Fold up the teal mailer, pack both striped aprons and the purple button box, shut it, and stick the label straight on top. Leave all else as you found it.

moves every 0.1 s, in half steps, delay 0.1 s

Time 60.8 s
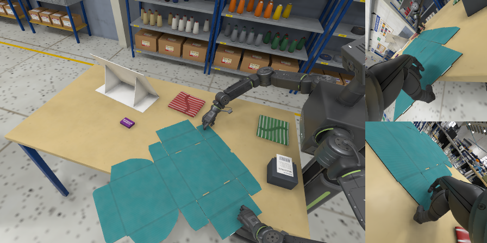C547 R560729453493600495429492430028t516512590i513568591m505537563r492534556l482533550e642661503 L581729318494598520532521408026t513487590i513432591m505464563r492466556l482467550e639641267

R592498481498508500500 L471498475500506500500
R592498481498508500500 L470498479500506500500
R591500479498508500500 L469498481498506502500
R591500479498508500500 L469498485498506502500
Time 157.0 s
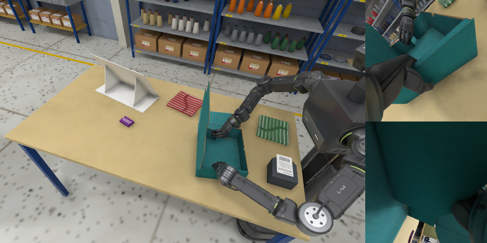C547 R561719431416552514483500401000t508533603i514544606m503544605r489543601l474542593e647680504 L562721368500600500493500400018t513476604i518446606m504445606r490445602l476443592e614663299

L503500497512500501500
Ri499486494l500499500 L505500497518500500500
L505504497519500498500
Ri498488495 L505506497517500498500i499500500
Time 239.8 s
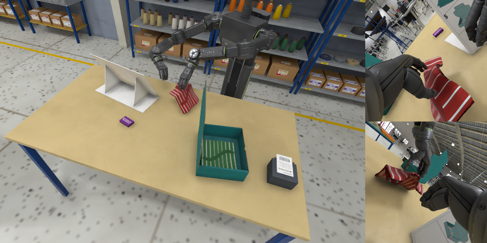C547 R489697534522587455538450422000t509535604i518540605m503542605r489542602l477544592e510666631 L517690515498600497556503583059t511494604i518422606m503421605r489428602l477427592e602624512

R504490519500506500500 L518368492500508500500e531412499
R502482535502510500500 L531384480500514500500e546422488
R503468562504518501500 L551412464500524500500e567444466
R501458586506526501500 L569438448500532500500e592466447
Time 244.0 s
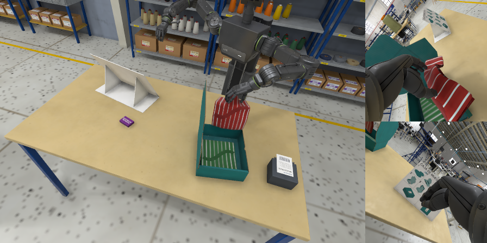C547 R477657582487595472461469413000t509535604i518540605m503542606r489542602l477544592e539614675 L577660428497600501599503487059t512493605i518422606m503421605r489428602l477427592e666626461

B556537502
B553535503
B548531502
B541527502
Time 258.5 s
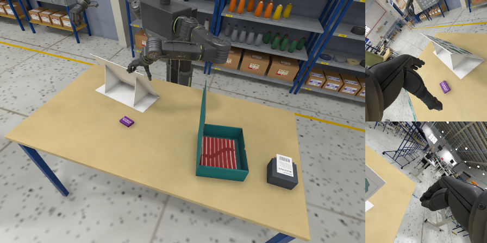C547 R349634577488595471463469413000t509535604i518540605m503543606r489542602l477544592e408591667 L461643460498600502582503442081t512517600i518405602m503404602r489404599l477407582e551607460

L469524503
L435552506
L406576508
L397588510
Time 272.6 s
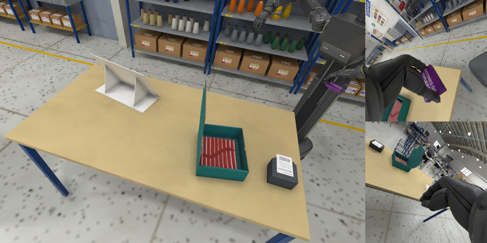C547 R650634606478595478434469432000t509535604i518540605m503543606r489542602l477544592e738591669 L713643457499600502554503416071t512505605i517421607m504422606r489422602l477410584e797607425

B496504498
B500504498
Lr501504500 B502508496
B505514493
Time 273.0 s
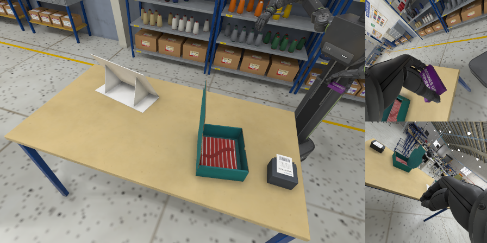C547 R652634607478595478433469432000t509535604i518540605m503543606r489542602l477544592e741591668 L714643456499600502554502416071t512505605i517421607m503422606r489422603l477410584e797607423

B507522489
B509529485
B510535481
B512541478
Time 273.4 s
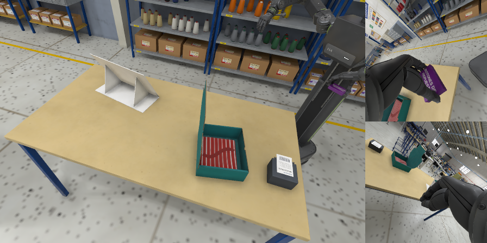C547 R655634601477595478431469435000t509535604i518540605m503543606r489542602l477544592e747591658 L712643449499600502551502414071t512505605i517421607m503422606r490422603l477410584e794607411

B515547475
B517552472
B518556469
B519561467
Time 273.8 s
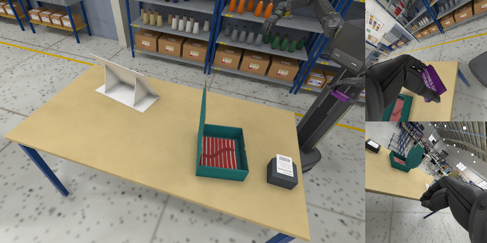C547 R662634591476595480426469440000t509535604i518540605m503543606r489542602l477544592e758591640 L707643434499600502544502410071t512505605i517421607m503422606r490422603l477410584e785607389

B520564466
B522567464
B523570463
B523572461
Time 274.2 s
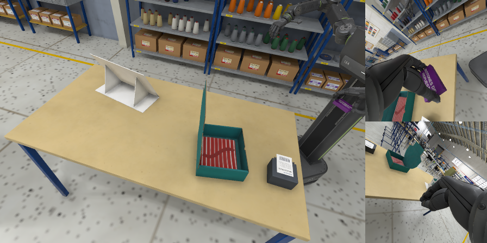C547 R670634575474595483421469448000t509535604i518540605m503543606r489542602l477544592e770591614 L698643415499600502535502406071t512505605i517421607m503422606r490422603l477410584e771607362

B523573461
B524573461
B524572461
B523571461
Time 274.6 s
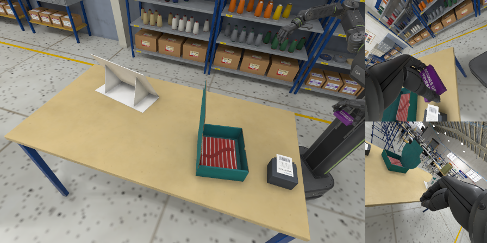C547 R677634554472595486415469458000t509535604i518540605m503543606r489542602l477544592e780591584 L685643392499600503523503403071t512505605i517421607m503422606r490422603l477410584e753607333

B522570462
B522568464
B521565466
B520561467
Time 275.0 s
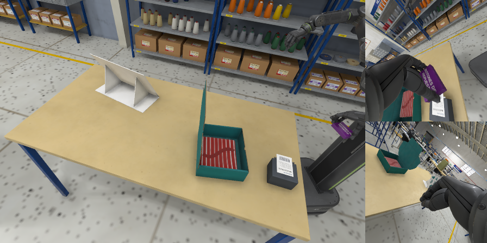C547 R680634538471595489411469466000t509535604i518540605m503543606r489542602l477544592e787591555 L673643376500600503514503401071t512505605i517421607m503422606r490422603l477410584e733607309

B518557469
B516553472
B515548475
B513542477
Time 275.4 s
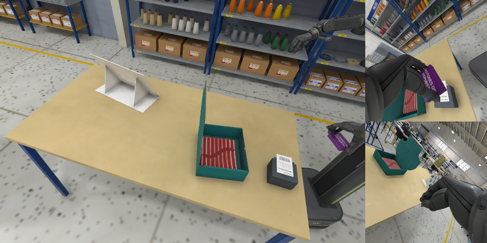C547 R682634523470595492409469474000t509535604i518540605m503543606r489542602l477544592e790591532 L661643362500600503505503400071t512505605i517421607m503422606r490422603l477410584e716607291

B511535481
B509529484
B507523488
B505516491
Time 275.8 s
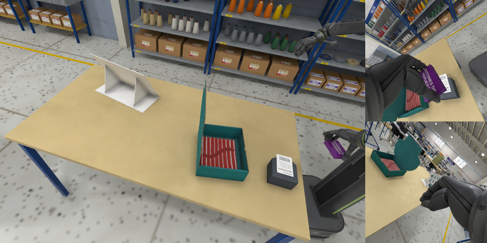C547 R682634514470595493407469479000t509535604i518540605m503543606r489542602l477544592e790591519 L653643354500600503500503400071t512505605i517421607m503422606r490422603l477410584e705607282

B502509495
Lt500483503i500506501r499504500
hold
hold
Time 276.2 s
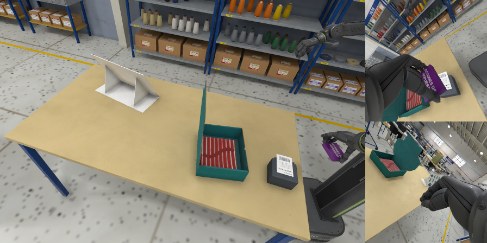C547 R683634513469595494407469480000t509535604i518540605m503543606r489542602l477544592e791591516 L651643353500600503498503400072t513506605i517421607m503422606r489422603l477410584e703607280

hold
hold
hold
hold
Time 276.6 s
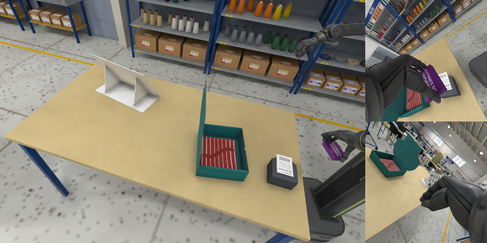C547 R682634513470595494407469480000t509535604i518540605m503543606r489542602l477544592e791591516 L651643353500600502498502400072t513506605i517421607m503422606r489422603l477410584e703607280

hold
Lt498483503r501504500
hold
hold
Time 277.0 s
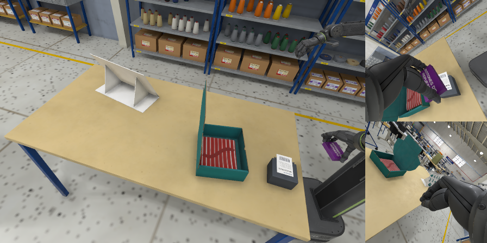C547 R683634513469595494407469480000t509535604i518540605m503543606r489542602l477544592e791591516 L651643353500600503498503400072t513506605i517421607m503422606r489422603l477410584e703607280

hold
B502501500
B510503501
B521506501
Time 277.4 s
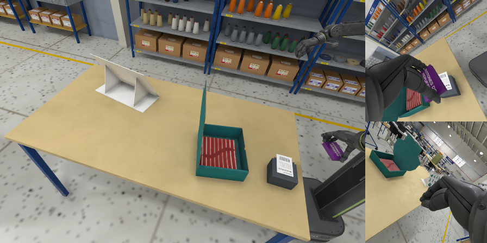C547 R682634513469595493407468480000t509535604i518540605m503543606r489542602l477544592e789591516 L651643353500600502498502400072t513506605i517421607m503422606r489422603l477410584e702607280

B533510502
B543514502
B551516503
B555517504
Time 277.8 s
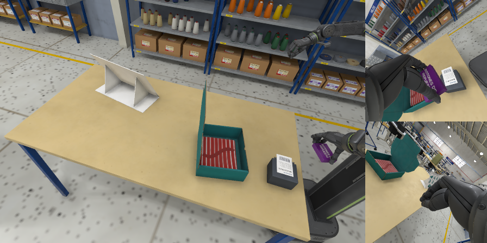C547 R664634509469595493407469479000t509535604i518540605m503543606r489542602l477544592e771591514 L633643350500600502499502400072t513506605i517421607m503422606r489422603l477410584e685607277

B557518504
B556518503
Lt497483503 B553517503
B547514503
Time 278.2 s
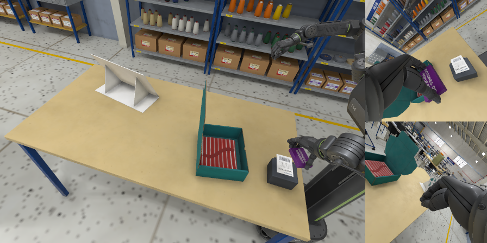C547 R638634504470595493407469479000t509535604i518540605m503543606r489542602l477544592e746591509 L609643344500600503500503400072t513506605i517421607m503422606r489422603l477410584e663607272

B538512503
B527508502
B515505501
hold
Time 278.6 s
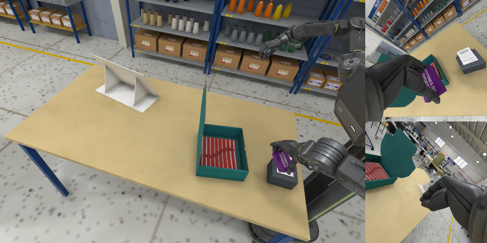C547 R624634501470595493407469478000t509535604i518540605m503543606r489542602l477544592e734591507 L597644341500600503501503400072t512506604i518421607m503422606r489422603l477410584e652607269

hold
hold
hold
hold
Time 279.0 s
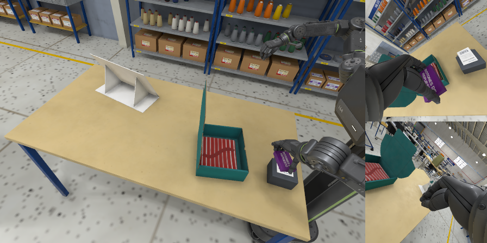C547 R626634501469595493408469478000t509535604i518540605m503543606r489542602l477544592e733591507 L598643341500600503501503400072t512506604i518421607m503422606r489422603l477410584e651607269

hold
Lt500483503
hold
hold
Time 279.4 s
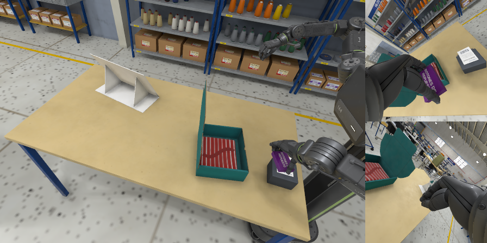C547 R625634501470595493408469478000t509535604i518540605m503543606r489542602l477544592e733591507 L598643341500600503501503400072t512506605i518421607m503422606r489422602l477410584e651607269

hold
hold
hold
R502508498e500508500 L502508498e500508500
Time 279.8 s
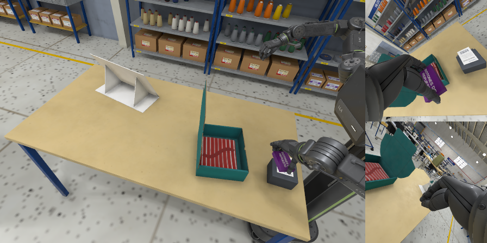C547 R625634501470595493408469478000t509535604i518540605m503543606r489542602l477544592e733591507 L597643341500600503501503400072t512506605i518421607m503422606r489422602l477410584e651607269

R504522499e500524500 L504522499e500524500
R504540499e500542500 L504540499e500542500
R502558498e498556502 L502558498e500556500
R502570500e498562502 L500570500e500562500
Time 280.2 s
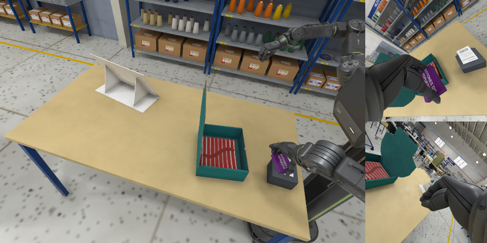C547 R625639501470595493408469478000t509535604i518540605m503543606r489542602l477544592e733596507 L598648341500600503501503400072t512506605i518421607m503422606r489422602l477410584e651612269

R502570500e498564502 L500570500e500564500
R502566498e498562502 L502566498e500564500
R502558498e500558500 L502558498e500560500
R502556498e498558500 L502556498e500560500
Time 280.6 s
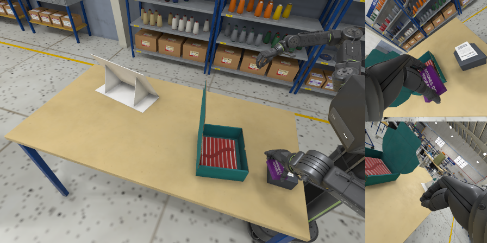C547 R625650501470595493408469478000t509535604i518540605m503543606r489542602l477544592e733605507 L598659341500600502501502400072t513506605i518421607m503422606r489422602l477410584e651621269

R502554498e500560500 L502554498e500560502
R502546500e500558500 L502544500e498556502
Re500542500 L502528500
hold
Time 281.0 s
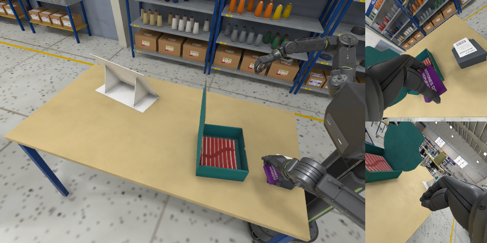C547 R625658501470595493408469478000t509535604i518540605m503543606r489542602l477544592e733614507 L598667341500600503501503400072t513506605i518421607m503422606r489422602l477410584e651630269

hold
hold
hold
L491510523500484500500
L478518544500470500500
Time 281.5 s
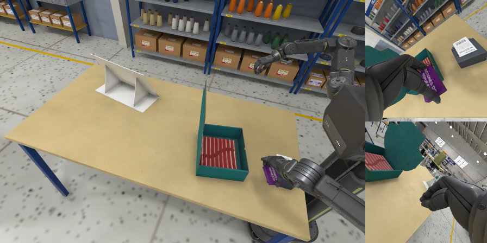C547 R625658501470595493408469478000t509535604i518540605m503543606r489542602l477544592e733615507 L597667342500600503502503400072t513506605i518421607m503422606r489422602l477410584e651631269

L469524565500456500500
L463526574500452500500
L462526578502448502500
R502500498 L464526580502448502500e453486537
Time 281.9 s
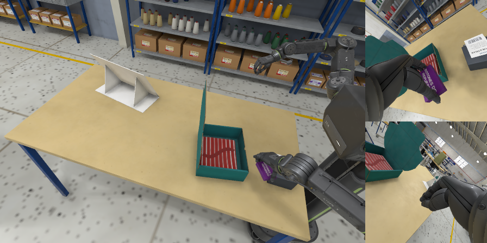C547 R625658501470595493408469478000t509535604i518540605m503543606r489542602l477544592e733615507 L592671352500600502525502403072t513506605i518421607m503422606r489422602l477410584e645630273

L464526580502448502500e450484542
L464524578502448502500e446482550
L462524578502448502500e445482553
L462526578502448502500
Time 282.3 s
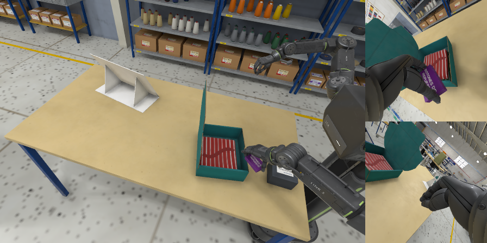C547 R625658501470595493408469478000t509535604i518540605m503543606r489542602l477544592e733615507 L586676364500600501551501414072t513506605i518421607m503422606r489422602l477410584e637628280

L462526580502448502500
L462526580502448502500
L462526580502448502500
L462526578502448502500
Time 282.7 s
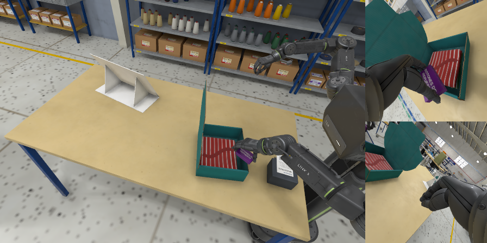C547 R625658501470595493408469478000t509535604i518540605m503543606r489542602l477544592e733615507 L579680376499600501572501431072t513506605i518421607m503422606r489422602l477410584e628627291

L462526578502448502500
L462526578502448502500
L462526578502446502500e452508606
L462526580502446502500
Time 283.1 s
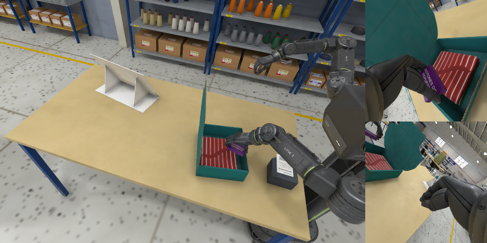C547 R625658501470595493408469478000t509535604i518540605m503543606r489542602l477544592e733615507 L574684386499600501586502450072t513506605i518421607m503422606r489422602l477410584e619628305

L462526578499448504500
L463530576499450504500
L469546565500456502500
L474566552502464502500
